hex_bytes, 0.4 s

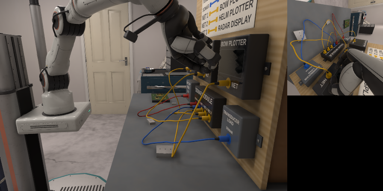R 192 53 505, 79 58 -23, 5 31 95, 14, tips 24 41 154, 24 92 156, 9 62 105, -14 57 94, -31 55 85. Base. Camera 1175, 0 23 97, 100 1 0

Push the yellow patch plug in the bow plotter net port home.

8498369F0800800800E4C800800800800800800800800800800800800800800800800800800
